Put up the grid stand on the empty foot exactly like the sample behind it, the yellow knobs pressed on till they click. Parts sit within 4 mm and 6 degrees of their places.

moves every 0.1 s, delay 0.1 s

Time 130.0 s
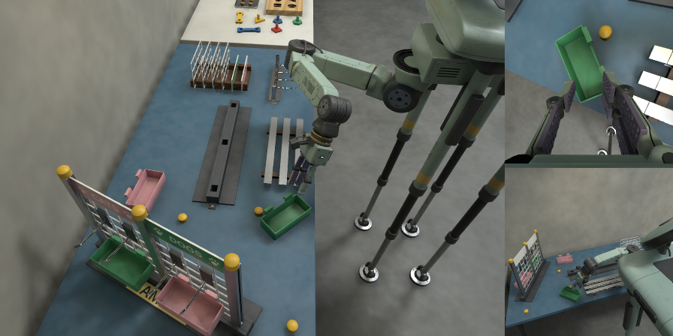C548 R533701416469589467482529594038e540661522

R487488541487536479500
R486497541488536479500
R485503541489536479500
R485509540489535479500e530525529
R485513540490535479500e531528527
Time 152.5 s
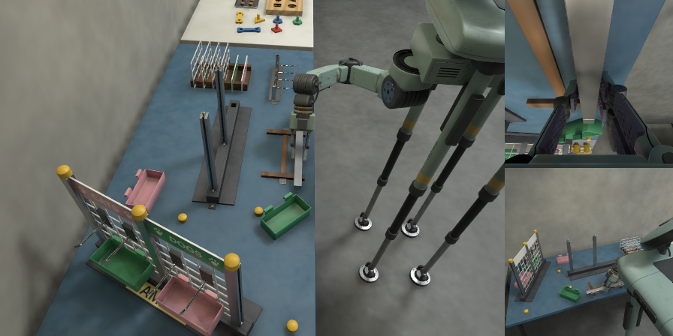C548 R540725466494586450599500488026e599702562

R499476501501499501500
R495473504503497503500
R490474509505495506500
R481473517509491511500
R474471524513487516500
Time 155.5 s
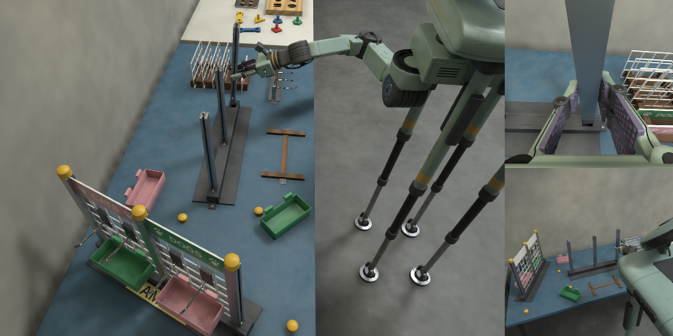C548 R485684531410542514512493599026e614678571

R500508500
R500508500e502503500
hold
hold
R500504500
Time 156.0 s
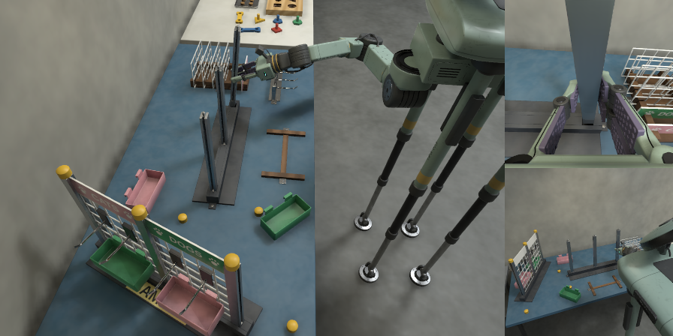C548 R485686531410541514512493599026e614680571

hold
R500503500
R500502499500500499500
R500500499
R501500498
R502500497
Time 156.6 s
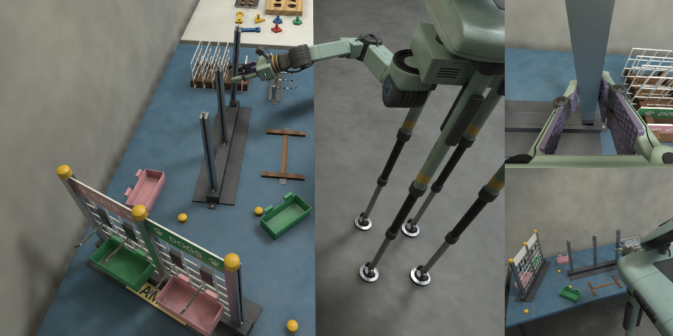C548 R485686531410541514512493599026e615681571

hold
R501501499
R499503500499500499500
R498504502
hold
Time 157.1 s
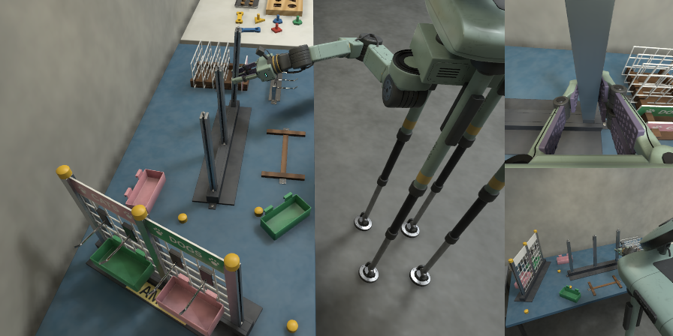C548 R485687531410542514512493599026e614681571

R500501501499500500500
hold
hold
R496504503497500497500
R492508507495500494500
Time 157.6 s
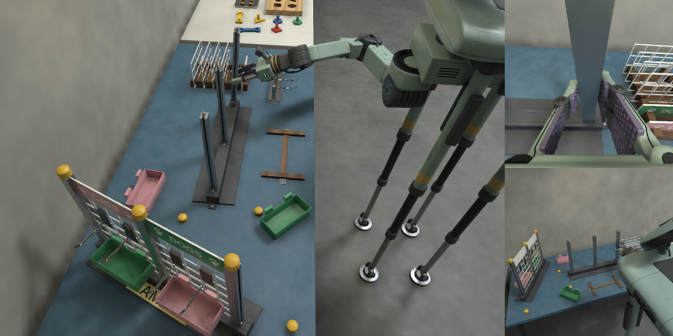C548 R485688531411543514512494599026e614681570

R492512507495500495500
R496513504497500497500
R498510502
R500505501499500499512
R500501500500500500500
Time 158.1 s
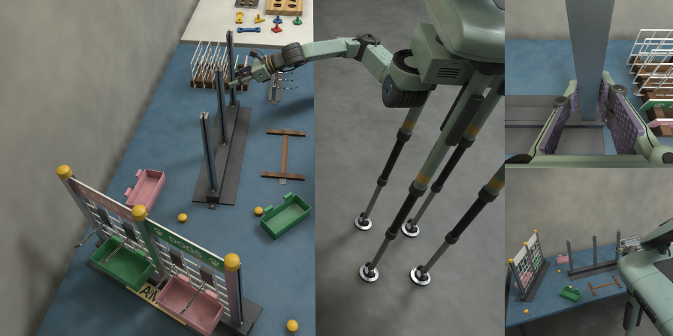C548 R482694534414550510512500599026e613681570

R500501500
hold
hold
hold
R502499500
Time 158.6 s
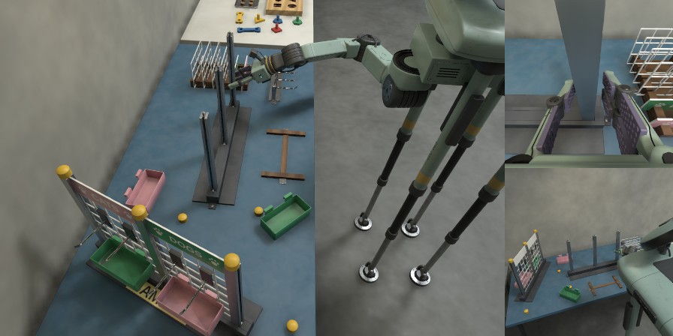C548 R482694534414550510512500599038e613681570

R512493499e511494502
R522487498500500500478e517489502
R524485501503498499500
R521486507507495497500
R519484519515489494500
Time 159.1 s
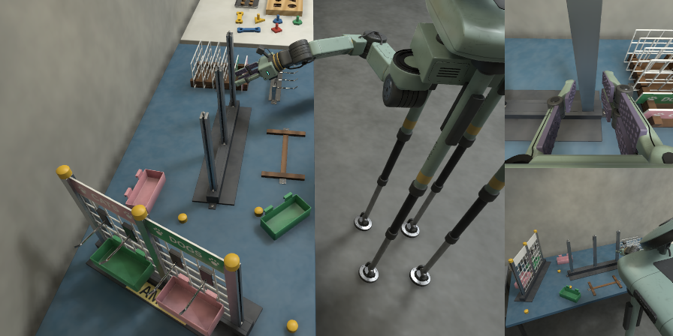C548 R491689534414550510510496599031e622675571

R517483530524483491500
R511485539529480489500
R504488543531478489500
R494493547532477490500
R486499547532477491500
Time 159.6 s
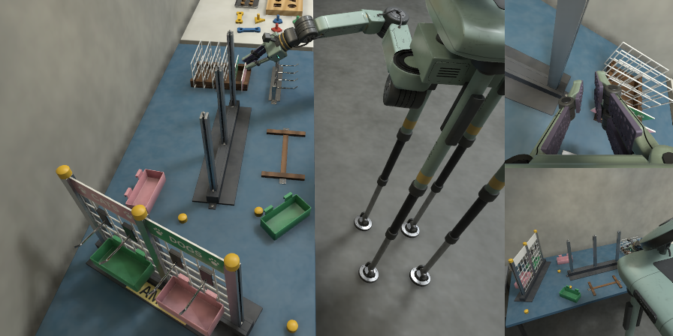C548 R496681552421561509474453584016e632651570

R478506546531476491500
R474511544529475491500
R473514540526476492500
R472516538525476492500
R475516529519480494500
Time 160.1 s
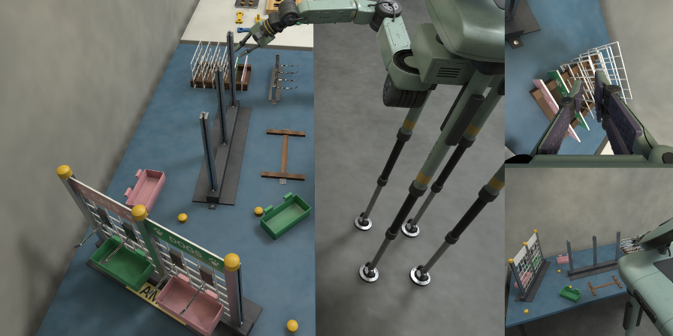C548 R486685574427568509440430538016e621649570

R480514520513486496500
R489509510507493498500
hold
hold
hold
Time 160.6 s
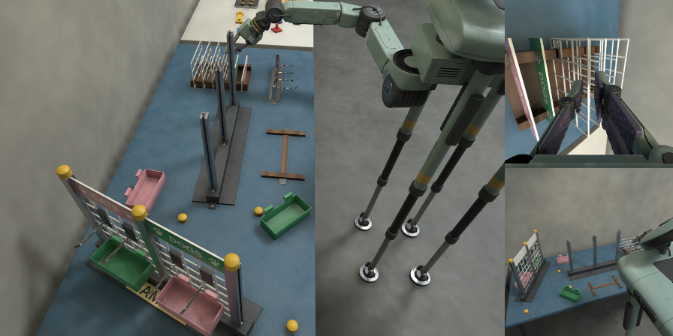C548 R477691583430571507429430508016e610653570

hold
hold
hold
hold
hold
hold
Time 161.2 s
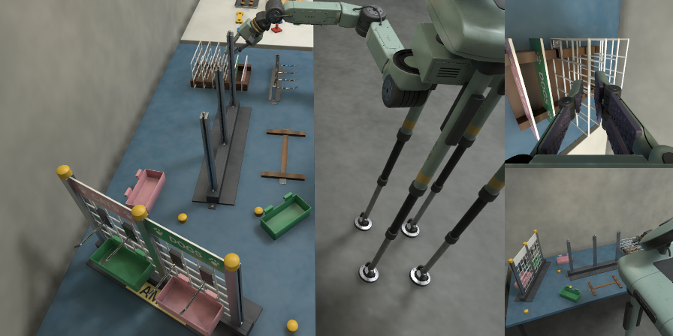C548 R477691583430571508430429508016e610653570

R493507501
R486514502
R483518501501500500500
R485515501
R489510501
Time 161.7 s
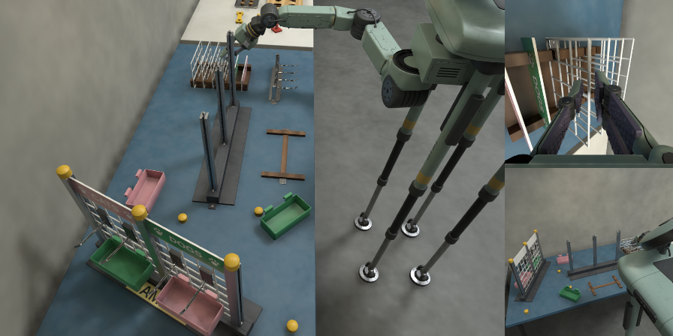C548 R472696584430571508430430508016e606655570

R495505501
R498501500
R500500500
R500500500500500500484
hold
hold
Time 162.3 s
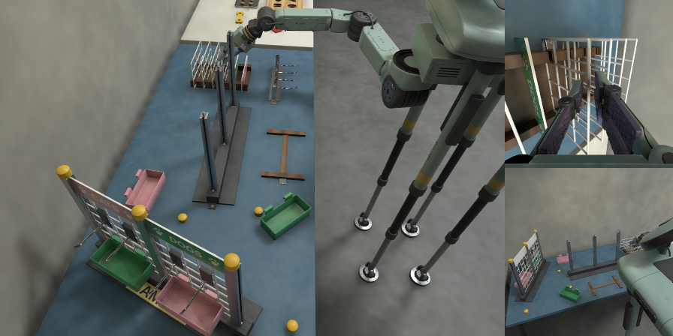C548 R470698584430571508430429508016e603657569

hold
hold
hold
R500497500
R500486500
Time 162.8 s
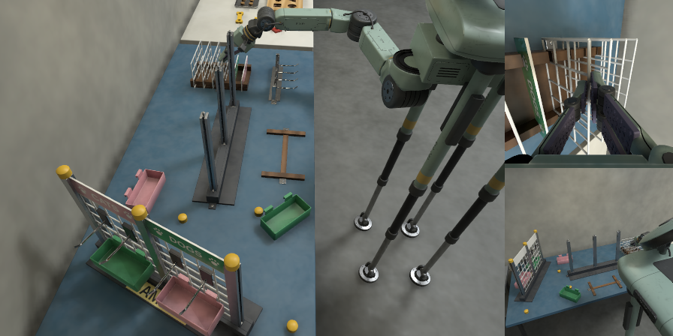C548 R470698584430571508430429508004e603657569

R501473500
R503463497
R507458493
R514456487502499501500
R520455482502498501500
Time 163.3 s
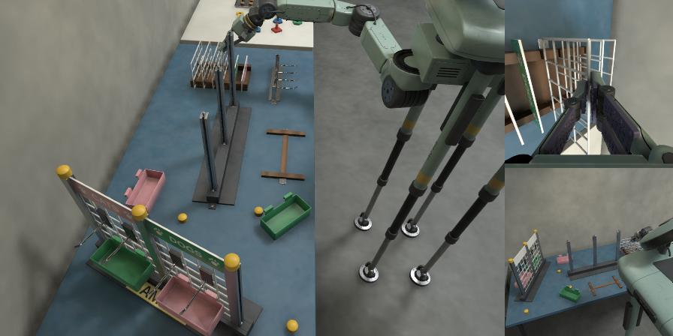C548 R471684583430571508430429508004e604650569

R523456477502497500500
R524458474502497499500
R524461472502498500500
R524461470502498500500
R523462468501498500500e513490497
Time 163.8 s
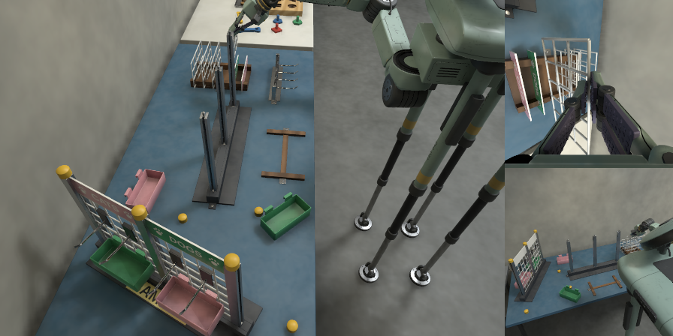C548 R483661570429570509430429502004e615637566

R521463466501498500500e508496499
R519464464500498500500e502499500
R516465463500498499500e497495498
R512466458e489496498
R508468456e485493496
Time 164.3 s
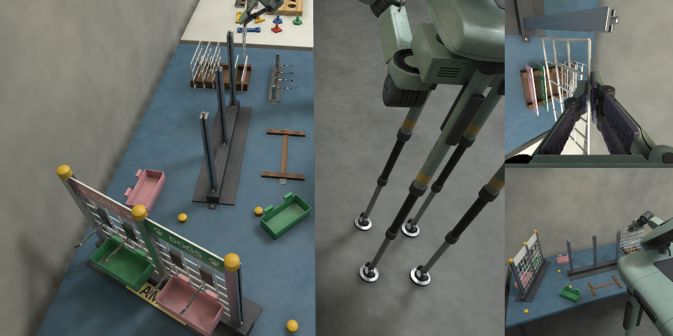C548 R494641552429570508430429499004e619632565

R504470454499500500500e478493495
R501472452e470495494
R498476452e460499493
R495477450499500500500e456498490
R492479450499501500500e454494485
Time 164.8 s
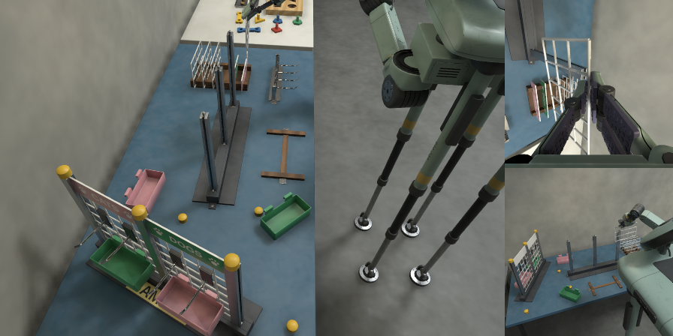C548 R496626527429570507429429500004e605629562

R490480450e458487479
R488482451500501500500e458488476
R487482449e461484471
R486483449500501501500e461485468
R486484450501501501500e462487465
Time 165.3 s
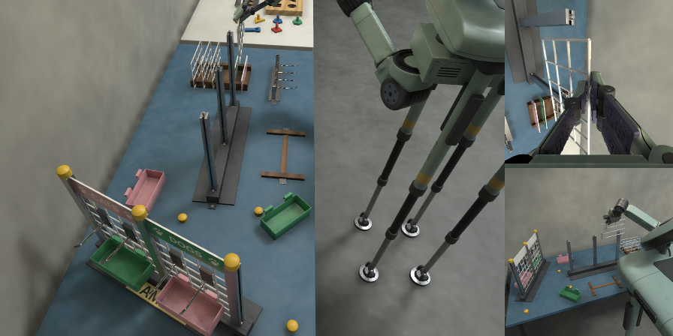C548 R489614497430571508429430502004e578622547

R485485449501501500500e465486462
R484487450e465490459
R484488449500501501500e468490457
R483489448500501501500e470492454
R483491449501501501500e472494452
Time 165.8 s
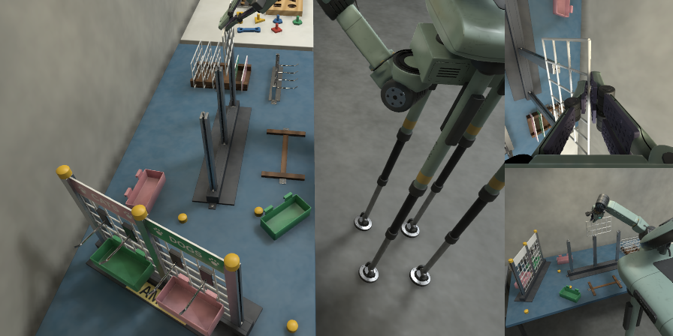C548 R481608473430571510429430503004e563617530

R483494449501501501500e477494452
R483499452501501501500e479499454
R485504457500501501500e480506458
R489512470500501501500e486509474
R493516482
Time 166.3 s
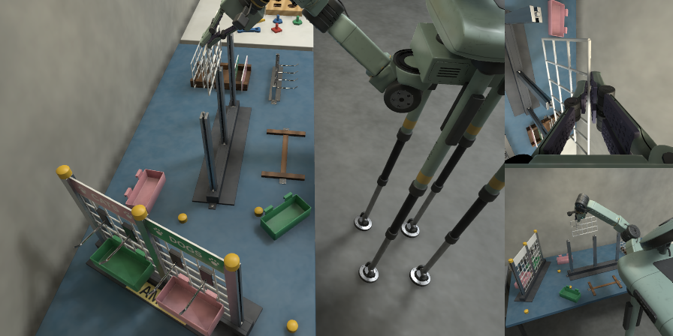C548 R472606447431571512429430504004e550615504

R497510493
hold
R500500500
hold
R500501500
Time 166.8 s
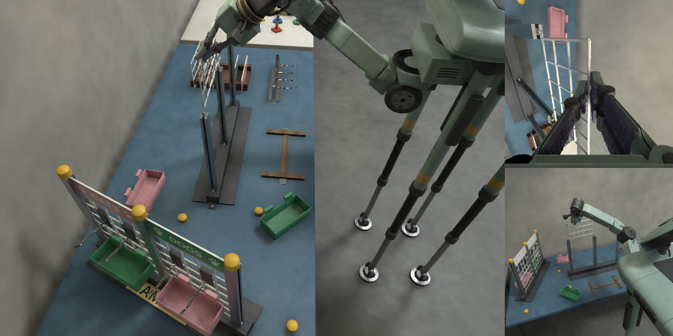C548 R470610442430570512430429504004e548617502

R501504499502500500500
R501507497503500500500
R500508497
R500508499
R500505499
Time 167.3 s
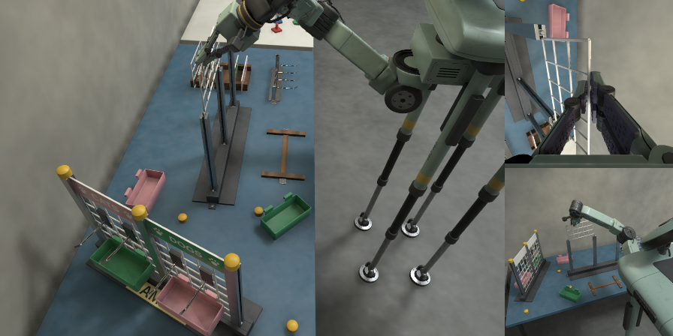C548 R470613441430570514430429502004e547618501

R500502497
R500502499497500500500
R500503504495500500500
R500505507495500500500
R501505505496500501500
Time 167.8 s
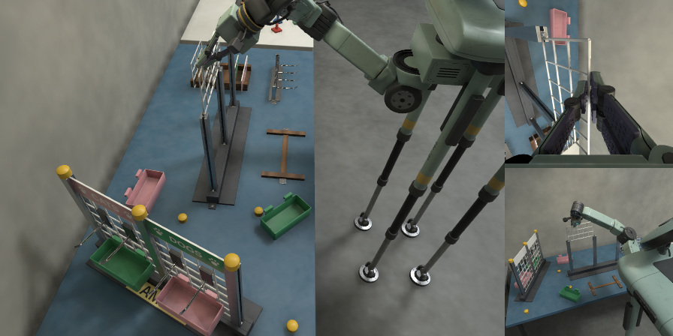C548 R470616442430571510430429506004e547621505

R501503502
hold
hold
R500514501
R500529502
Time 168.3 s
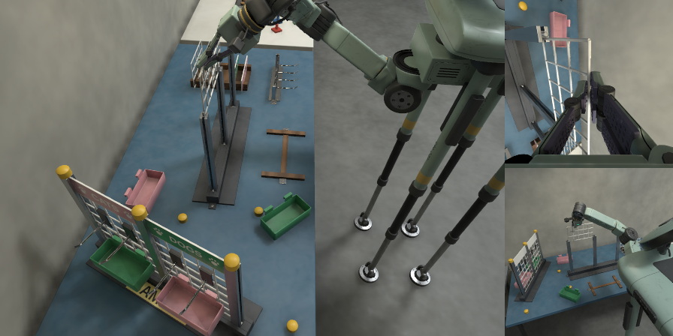C548 R471617443429570509430429508004e546622507

R500543502e492524516
R500550501
R500555500500500499500
R500557500
R500555500
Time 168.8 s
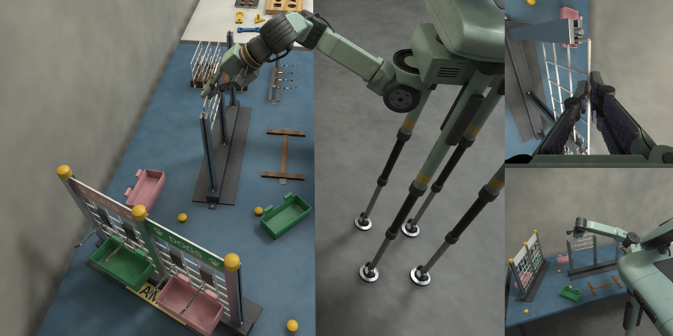C548 R470642443429570509430429508004e543633515

R501555500e495530512
R500555500
R500555500
R500554501
R501553501
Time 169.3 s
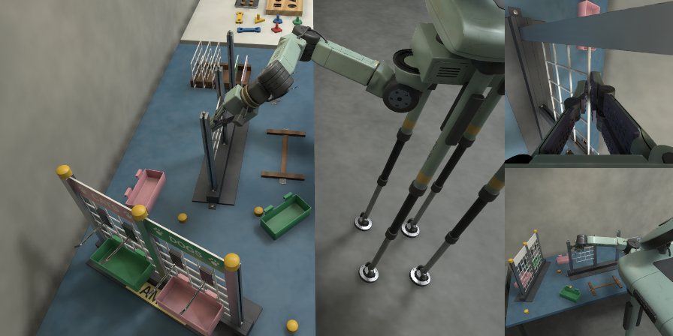C548 R470672443429570509430429508004e541648521

R500544500
R500534500e499522504
R500520500e499514501
R501509500
hold
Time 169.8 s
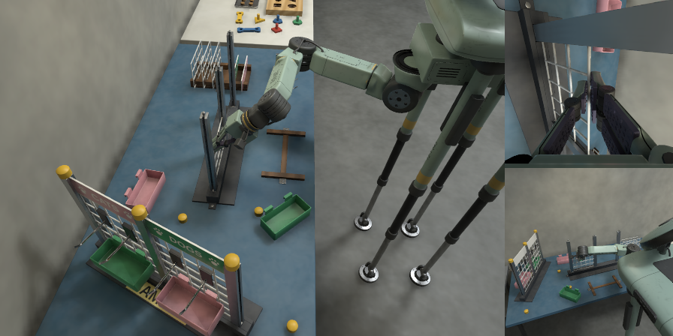C548 R470691443429570509430429508004e541659523

hold
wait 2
R499501500500500500510
hold
R500501500
hold
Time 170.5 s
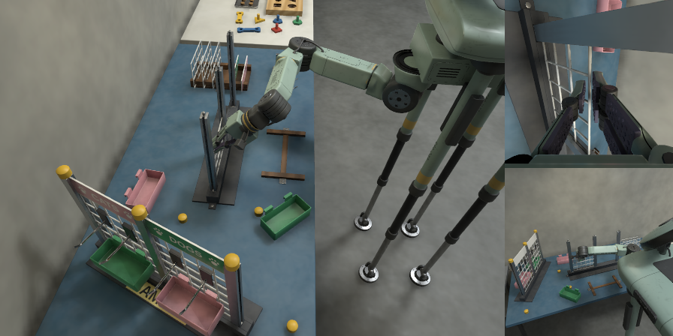C548 R470691443429570509430429508013e541660524

R502498500
R509491499
R517483499
R518482503
R516487510
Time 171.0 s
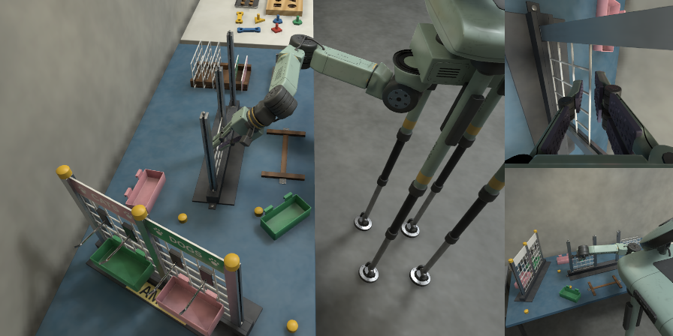C548 R475686443429570509430429508016e541658524

R515493522
R517495534
R519496544500500499500
R518496548e532506541
R517497550e536509541
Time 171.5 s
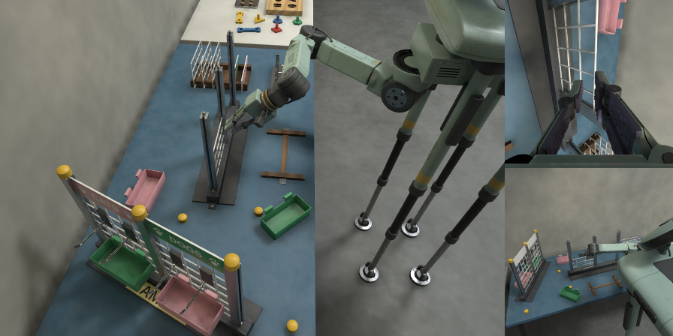C548 R485682459429570509430429508016e550656537

R518498551e540512540
R517498551
R516498552
R514498551
R513498553500501499500
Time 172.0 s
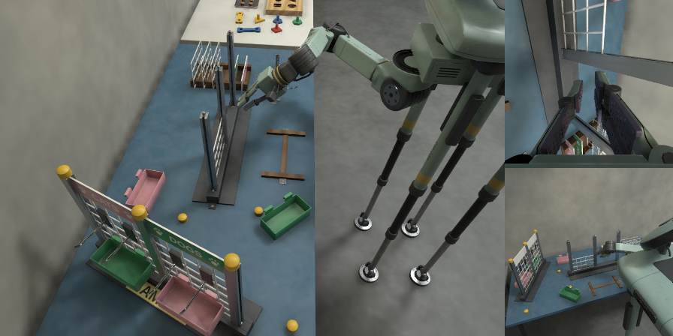C548 R495681490430571508430429508016e578663561

R511498552
R510499553
R507499553500500500500e544519513
R504499553
R501500553
